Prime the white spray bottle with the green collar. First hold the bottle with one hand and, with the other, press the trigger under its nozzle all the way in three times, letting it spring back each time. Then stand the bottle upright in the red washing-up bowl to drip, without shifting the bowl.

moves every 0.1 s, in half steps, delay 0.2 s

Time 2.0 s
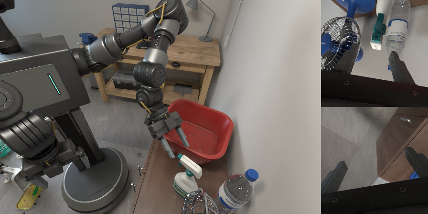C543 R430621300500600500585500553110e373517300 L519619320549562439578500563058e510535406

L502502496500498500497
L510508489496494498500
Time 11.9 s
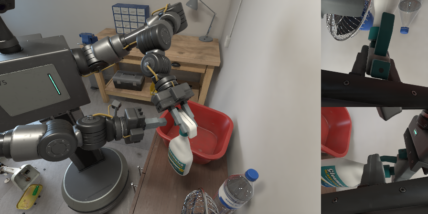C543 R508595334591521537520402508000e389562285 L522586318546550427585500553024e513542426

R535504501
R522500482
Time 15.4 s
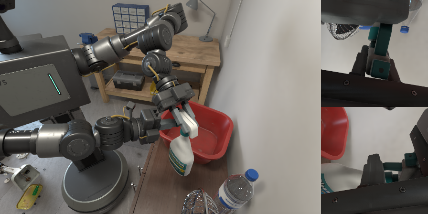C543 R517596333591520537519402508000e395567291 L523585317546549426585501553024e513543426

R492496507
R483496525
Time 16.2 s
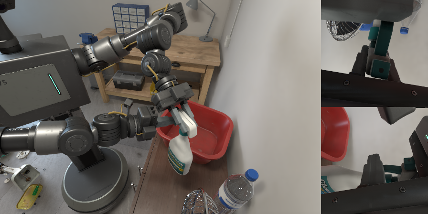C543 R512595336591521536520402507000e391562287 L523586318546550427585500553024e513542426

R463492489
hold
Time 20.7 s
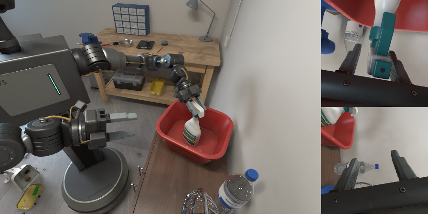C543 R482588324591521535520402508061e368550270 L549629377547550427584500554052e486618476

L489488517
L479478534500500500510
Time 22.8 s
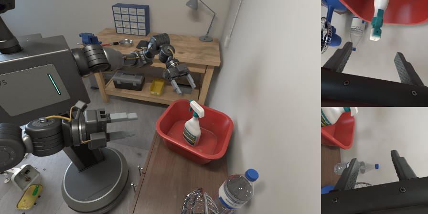C543 R482588324591521535520402508061e368550270 L534613400547550427584500554080e473617486

done
